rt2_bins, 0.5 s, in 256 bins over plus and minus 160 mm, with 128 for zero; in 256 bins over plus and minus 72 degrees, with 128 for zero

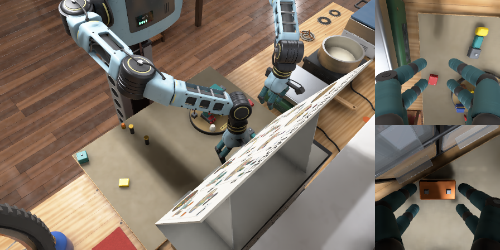R 604 -60 905, 23 -12 -97, -48 -88 0, 60, tips 19 -38 131, 19 38 131, -19 38 131, -19 -38 131. L 553 171 986, 0 0 -100, 3 -100 0, 31, tips 19 24 131, 19 -24 131, -19 -23 131, -19 23 131. Base. Camera 853 -526 1796, -42 40 -81, 67 74 2

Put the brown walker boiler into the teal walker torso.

0 128 128 126 128 128 128 172 128 138 128 128 118 128 128 118 128 128 138 128 128 128 128 128 128 128 184 128 128 128 128 128 128 128 128 128 128 128 128 128 128 128
